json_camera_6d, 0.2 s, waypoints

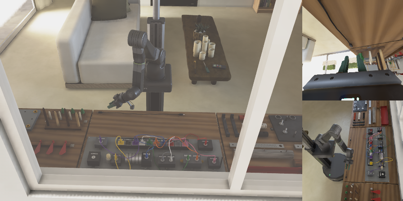R -284 34 2070, -74 37 57, -27 61 -75, 24. Base. Camera 1422, 0 -78 -63
{"arm": {"position": [-0.284, 0.034, 2.070], "rotation": [0.617, 0.706, 0.349, -0.272, 0.607, -0.747], "gripper": 0.024}, "base": [0.000, 0.000, 0.000]}

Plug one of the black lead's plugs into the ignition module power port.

{"arm": {"position": [-0.291, 0.055, 2.099], "rotation": [0.569, 0.718, 0.401, -0.238, 0.610, -0.756], "gripper": 0.024}, "base": [0.000, 0.000, 0.000]}
